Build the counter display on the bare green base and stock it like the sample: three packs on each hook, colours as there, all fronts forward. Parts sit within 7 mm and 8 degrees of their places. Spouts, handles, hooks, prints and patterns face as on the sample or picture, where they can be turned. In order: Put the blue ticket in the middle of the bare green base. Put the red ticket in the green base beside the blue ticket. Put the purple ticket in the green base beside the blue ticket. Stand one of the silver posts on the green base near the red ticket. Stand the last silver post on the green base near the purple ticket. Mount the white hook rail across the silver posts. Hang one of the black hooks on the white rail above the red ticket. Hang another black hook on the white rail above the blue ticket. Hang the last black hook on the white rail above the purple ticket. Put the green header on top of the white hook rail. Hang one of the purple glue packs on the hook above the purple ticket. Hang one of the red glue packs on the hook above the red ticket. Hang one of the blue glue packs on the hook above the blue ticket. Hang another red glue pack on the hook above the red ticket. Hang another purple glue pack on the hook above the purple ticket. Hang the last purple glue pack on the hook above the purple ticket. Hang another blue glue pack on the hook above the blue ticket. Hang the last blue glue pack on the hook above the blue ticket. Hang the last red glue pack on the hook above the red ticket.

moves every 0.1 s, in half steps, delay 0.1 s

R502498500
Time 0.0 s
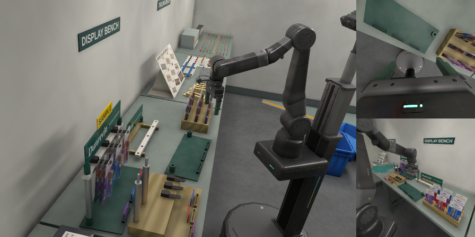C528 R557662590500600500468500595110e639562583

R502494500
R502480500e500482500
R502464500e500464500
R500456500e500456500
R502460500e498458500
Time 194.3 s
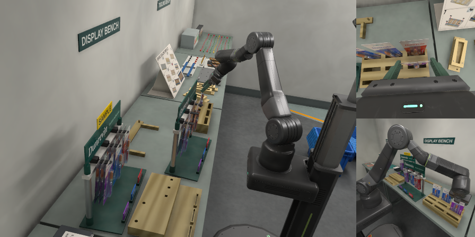C528 R554678693443582511518500598079e604578610

R501498496500500500497
hold
hold
R500498498
R500494498
R502476498
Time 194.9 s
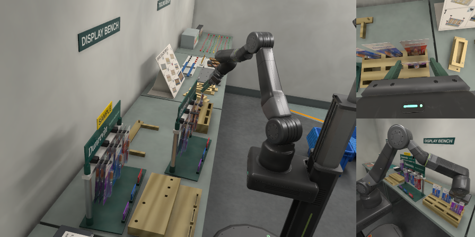C528 R554678693444582510518500598076e604578610

R502456498
R502436498
R502426498
R503426493
R500434482
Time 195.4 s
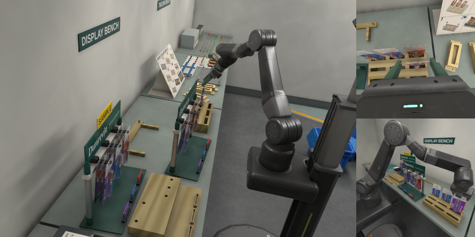C528 R554666693444582511518500598076e606574605

R500446453
R502460420
R503474397500502500500
R503484389
R505490387500502498500
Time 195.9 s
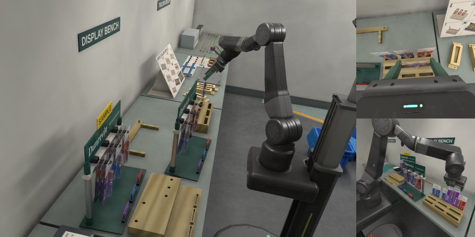C528 R554653678444582511519500598076e610563590

R503494387
R503498387
R503500389
R503500387500502500500
R503502387
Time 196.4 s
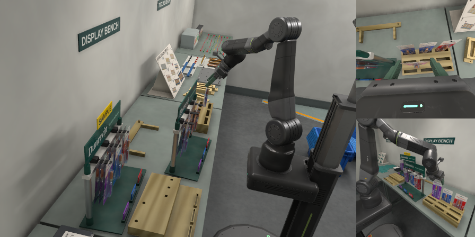C528 R554652648444582512520499598076e616553568

R503502387498502498500
R501504387
R501504387
R503506389500500500500
R503506389500502500500
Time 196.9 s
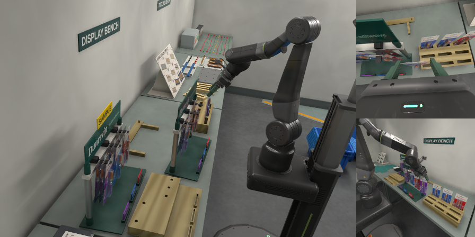C528 R555653617445583512522500598076e627548547

R499506388
R497506388500500498500
R497508390
R495508391498502500500
R493506389498502500500
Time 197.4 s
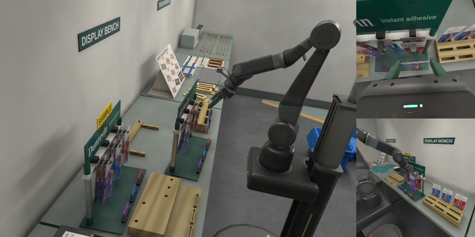C528 R555655587446583514523499597076e644549535

R491506388
R487508388498502498500
R479510392
R472510394498502500500
R458510398
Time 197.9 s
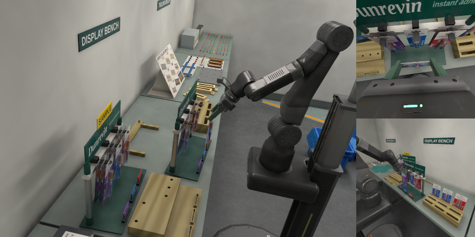C528 R552657558447584514525499597076e653550543

R449510411
R441510443500502498500
R444506475
R462504496
R484500501
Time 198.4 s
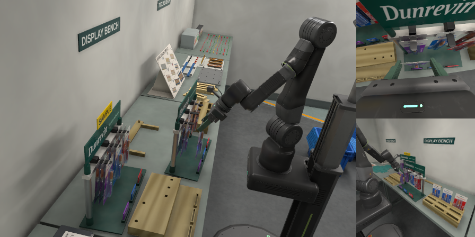C528 R539659539447584515526499597076e635548541

R496498503
hold
hold
hold
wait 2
R501502504
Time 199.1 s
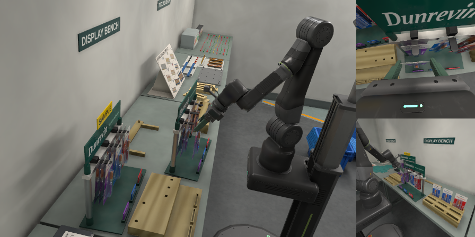C528 R537659539447584515526499597076e633548541

hold
hold
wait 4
R492498502
R485498505500500502500
R471500508
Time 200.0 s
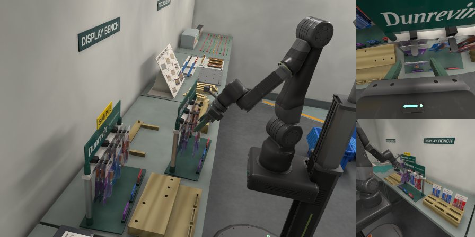C528 R537659539447584515526499597076e633548540

R464502512
R473502508
hold
hold
hold
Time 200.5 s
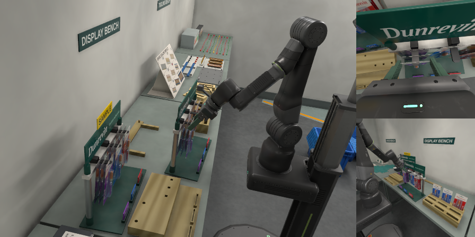C528 R530660541447583515526499597076e627548539

R500500500500500500515
R500502500
hold
hold
hold
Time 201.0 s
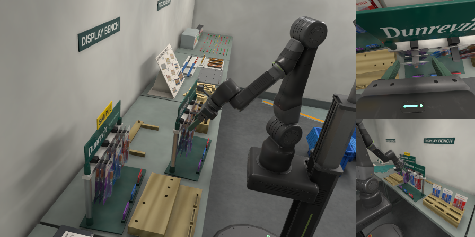C528 R530660541447583515526499597091e627548539

hold
hold
R512484498
R522468495
R533454499
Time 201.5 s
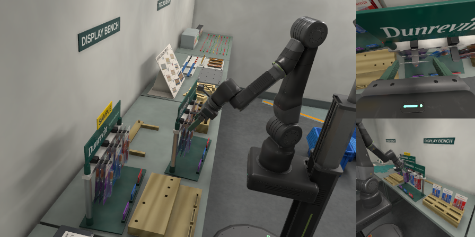C528 R531659541447583515526499597091e629548539

R535448509
R537452539
R533462571500498500500
R530474592
R523482599
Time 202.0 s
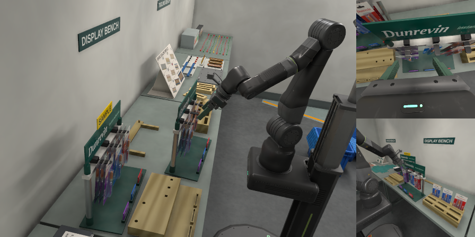C528 R540647548446583514525500597091e648549544

R520486604500498500500
R518490605
R516494605502500502500
R514496607502500502500
R515498609502498500500
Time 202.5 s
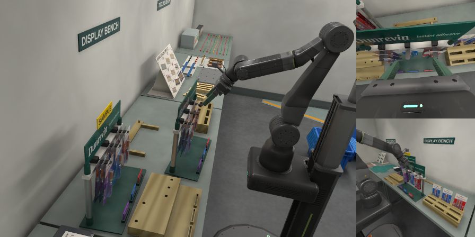C528 R546643575445583513523501597091e652550537

R513500610
R510504608
R508508607502500500500
R506512607
R502516606500498500500
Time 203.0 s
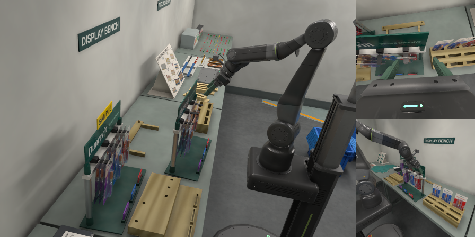C528 R549644604445583512521500598091e636548538

R497524603500498500500
R490532598
R480544590502500502500
R472554580502498502500
R463564565
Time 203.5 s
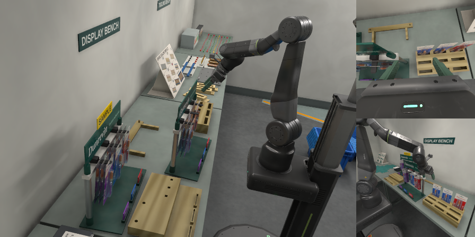C528 R547651631444582511520500598091e619550557

R457570548500498500500
R461562529
R470546514
R484524503
R495508497
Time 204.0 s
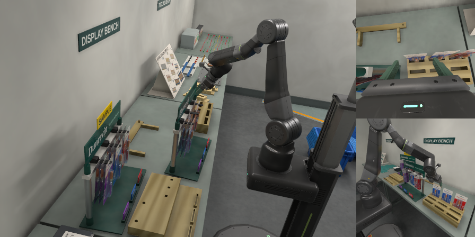C528 R537668643444582510518500598091e604558575

hold
hold
hold
R500498498
R498500498
R489512498
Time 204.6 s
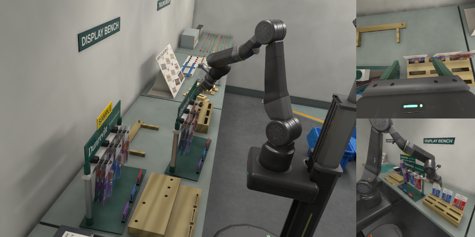C528 R536669643444582510518500598091e603558576

R482526500
R474538503
R472540504
R482524502
R493508497
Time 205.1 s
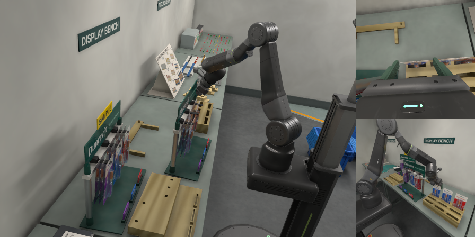C528 R530677644444582510518500598091e597562581

hold
hold
R502498498502500500497
R502498498502500500496
hold
R502498498500500502497
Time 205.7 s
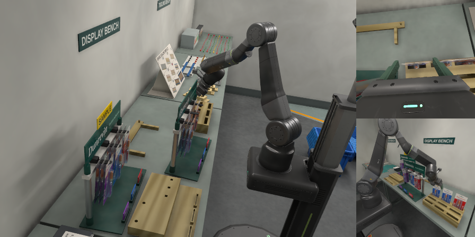C528 R530678644444582511518499598088e596563581

hold
R502498498500500500497
R502498498
R502498498500500500497
hold
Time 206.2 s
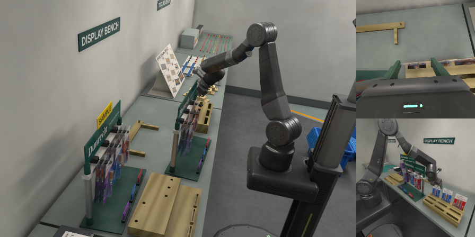C528 R530678644444582511518500598082e596563581

R502500498500500500497
hold
hold
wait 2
R502480498
R502458498
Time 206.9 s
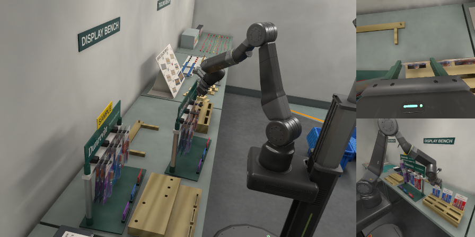C528 R530678644443582511518500598077e596563581

R502438498
R501428496
R503422495
R507422492
R526430480
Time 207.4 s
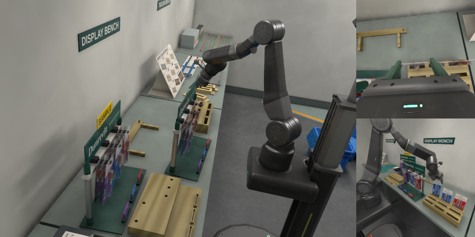C528 R530662644444582511518500598077e602558574

R548440463500502500500
R569462447
R578484435500502498500
R579498428
R574504423500502498500
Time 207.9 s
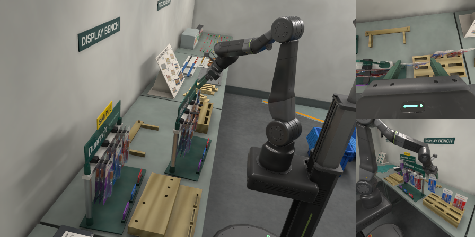C528 R543650633444582512520500598077e617551559

R564510415
R554512409500502498500
R545510405500502498500
R538510400500502498500
R530512398
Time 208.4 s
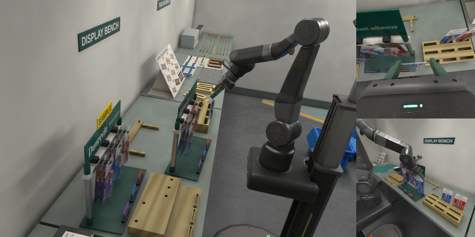C528 R560652611445583513522499598077e633548540

R521514397498502498500
R511514396
R499512396500502498500
R479512402
R457512411
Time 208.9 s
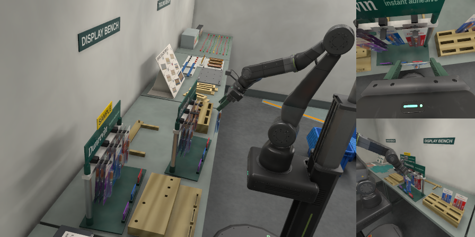C528 R565656583447584514524499597077e655551531

R429512427498502500500
R415510444
R419510466498502498500
R437506485
R464504495
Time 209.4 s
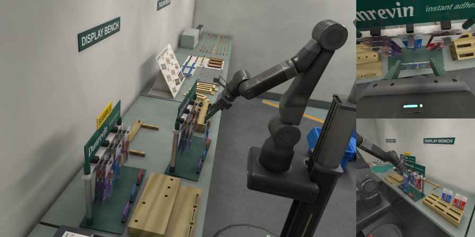C528 R548658565448584514525499597077e645549540

R486500501
hold
hold
hold
R493500504500502502500
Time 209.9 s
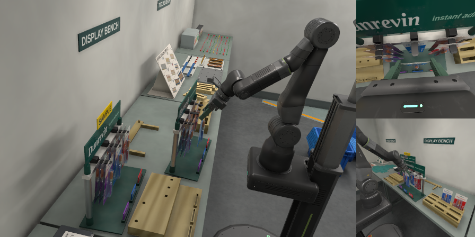C528 R543659565448584514525500597077e640548540

R485500505
R471502508
R461502510
R473502508
hold
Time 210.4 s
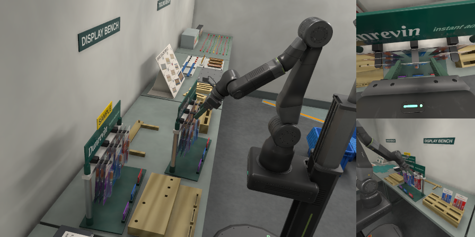C528 R537659567447584514526500597077e633548540

hold
hold
R485502505
R473506508500500500514
R479504506
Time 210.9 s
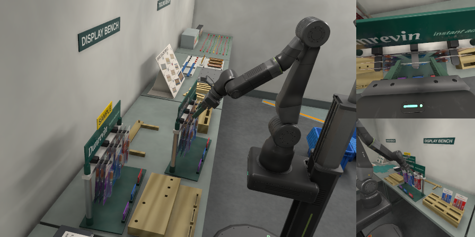C528 R534659567447584514526500597077e631548541

R492500502
hold
hold
hold
hold
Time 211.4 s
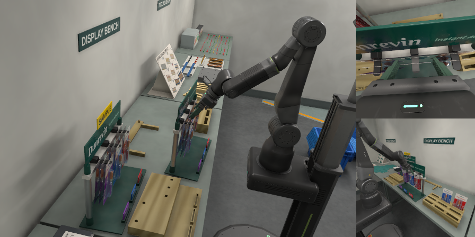C528 R532660568447584514526500597091e628548541

R512484498
R523466495
R533452499
R535450511
R534458544500498500500
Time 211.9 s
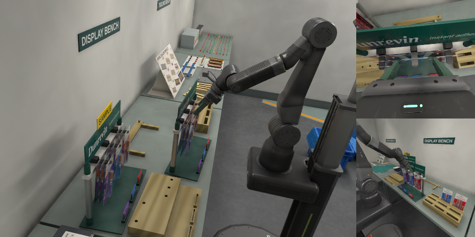C528 R538652568447584514526500597091e637548540

R531470577
R523484597500498500500
R518494605
R517500609
R515504609502498500500
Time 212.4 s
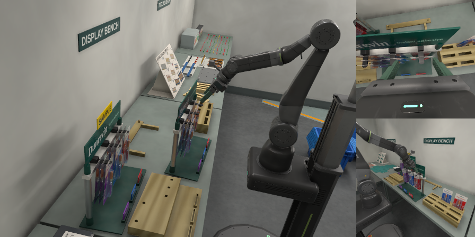C528 R545646590446583513524500597091e642548537

R513506610
R511508610500498502500
R510510608
R510512608
R508512607502498500500
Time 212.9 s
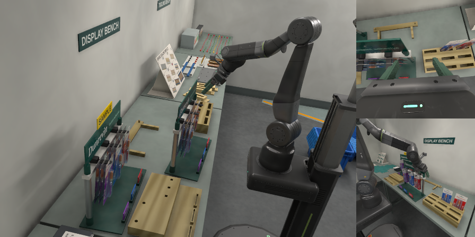C528 R548648619445583512522501598091e626548547

R506514605
R503518604
R501522602502498502500
R497528601
R492534598500498502500
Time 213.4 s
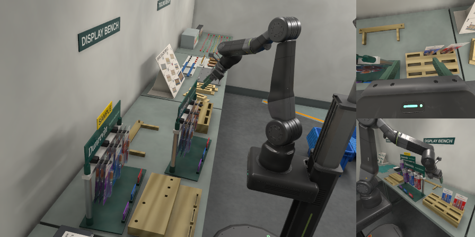C528 R549653648444582511520500598091e614553567

R482546588
R473554577
R470552551502498500500
R472542524
R483524508
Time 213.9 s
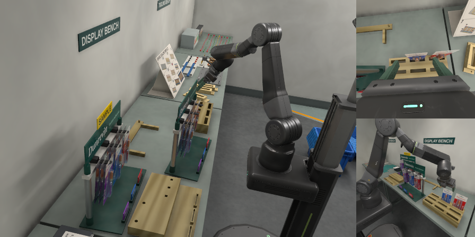C528 R542667668444582510518500598091e604564589

hold
R502500498
hold
hold
hold
hold
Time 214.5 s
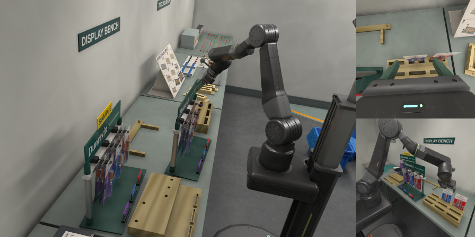C528 R541669669444582510518500598091e602566592

hold
R503496493
hold
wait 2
R489512498
R480528500
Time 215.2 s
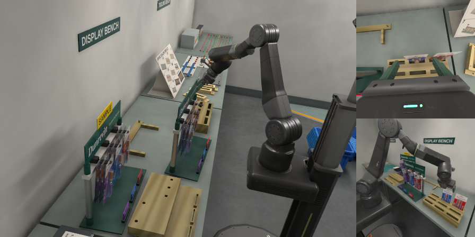C528 R541669669444582511518500598091e602566591

R472538502
R474538503500500502500
R482524500
R494508499
hold
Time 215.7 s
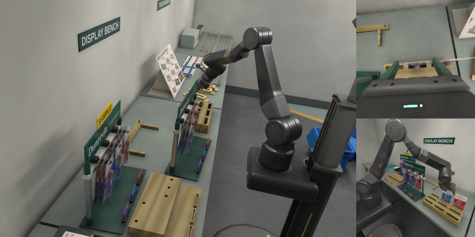C528 R534678669443582510518500598091e597570596

hold
R502498498500500500497
R502498498500500500496
hold
hold
R502498498500500500497
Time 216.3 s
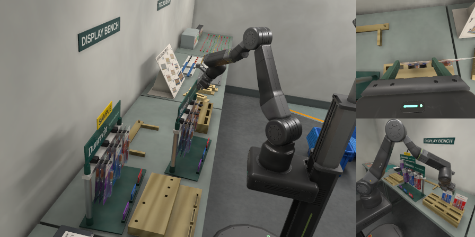C528 R535678669443582510518500598087e597571596

hold
R500498498500500500497
hold
R502498498500500500497
hold
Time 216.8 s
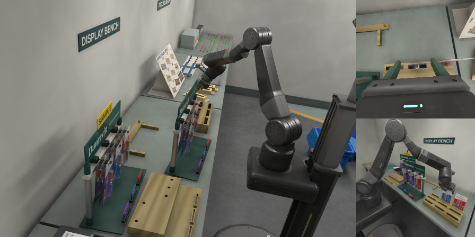C528 R534678670443582510518500598079e596571596

hold
R501498496500500500497
hold
hold
hold
R502478498
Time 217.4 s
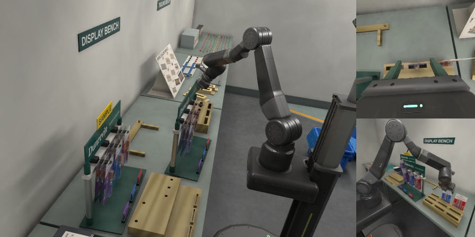C528 R534678669443582510518500598076e596571596

R502454498
R504432497
R504424497
R503418495
R506418489500502500500
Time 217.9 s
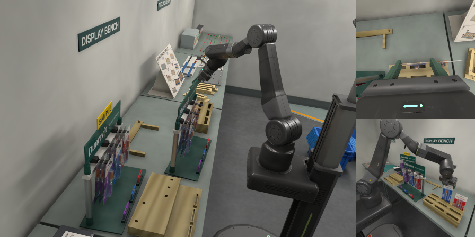C528 R535663669443582510518500598076e600566591

R519428465
R534446438500502498500
R545472415
R547494402
R541506395500502498500
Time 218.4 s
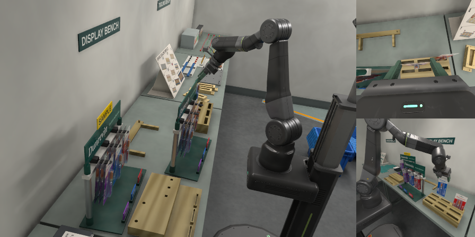C528 R542650655444582511520500598076e608557576

R535508393
R528510392500502498500
R524510391500502498500
R519510388
R517510388498502498500
